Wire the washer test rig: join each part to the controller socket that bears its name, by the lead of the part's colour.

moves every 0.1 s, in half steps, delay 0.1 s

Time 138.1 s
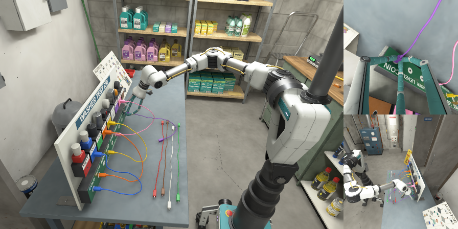C536 R440676494453588492516499401003t500483695i502502700m496502701e562590518

hold
hold
hold
Rt500506497i474484483m530484481
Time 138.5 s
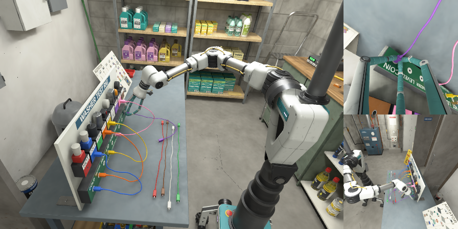C536 R440676493452587492516500401003t500482695i502502700m496501701e563590518

Rt500483501i501500498m501501497
Rt500483501
Rt500481501
Rt500489501
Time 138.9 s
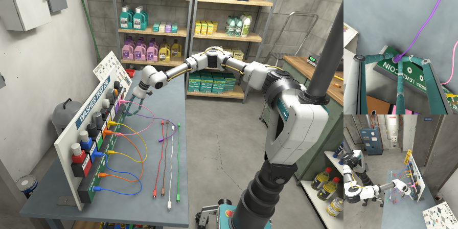C536 R440676493452587492516500401018t500466696i505503699m495502699e562590518

Rt500497502
Rt500501503i498498499
hold
hold
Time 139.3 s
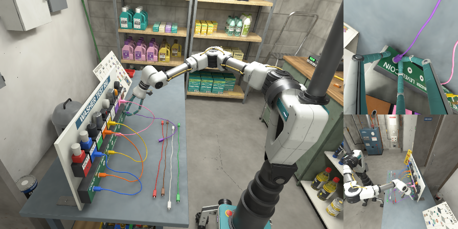C536 R440676493452587492516500401022t500460699i505503699m494503699e563590518

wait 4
R504494498
hold
hold
hold
R510482498
R521464497
R536442501500498500500
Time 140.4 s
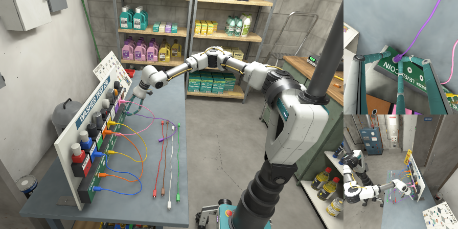C536 R440675493452587492516500401022t500460699i505503699m494503699e563589519

R552426507500496500500i496496497
R570414509498490501500i497498498m503499499
R588410510498486501500i498499499e586468544
R607418503498484501500
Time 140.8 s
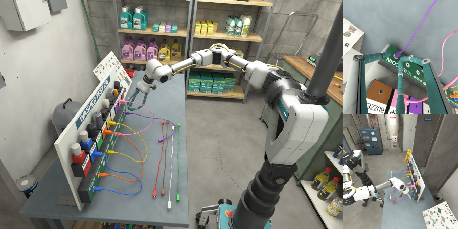C536 R447665494452587491518500402021t500460699i504501698m494502699e570586523

R620432493497482499500i498500500
R626458472497482499500
R627478454497480499500
R619502434496480500500
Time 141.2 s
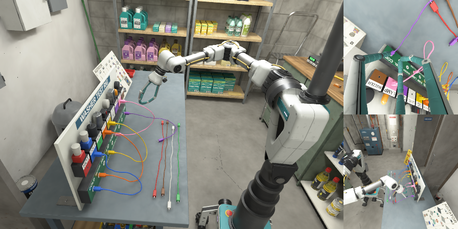C536 R464654494452587485527499404021t500460699i505502699m495502699e587583531

R611522420496480500500
R597542409496482500500
R584556401497482499500
R571566396497482499500e512516503
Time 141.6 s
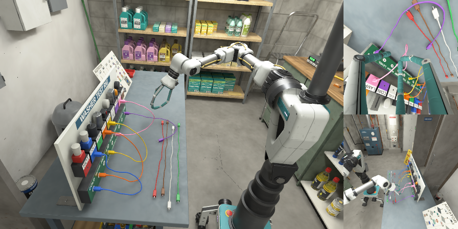C536 R482656482454586479537497407021t500460699i505502699m495502699e600586534

R559576395497482499500
R548584400496482500500
R539590409496482500500
R529586429
